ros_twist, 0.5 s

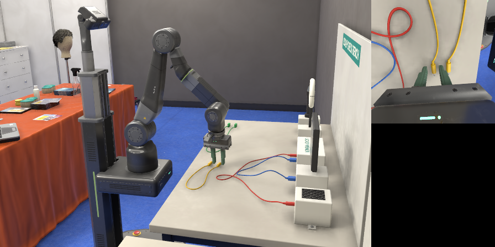R 431 -47 826, 2 14 -99, -98 17 0, 29. Base. Camera 711 -1619 1472, -25 93 -28, 97 25 -3

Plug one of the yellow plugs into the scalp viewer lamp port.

twist: {linear: {x: 0.001, y: 0.000, z: -0.021}, angular: {x: 0.00, y: 0.00, z: 0.00}}
gripper: {position: 0.029}
cmd_vel: {linear: {x: 0.000, y: 0.000}, angular: {z: 0.000}}
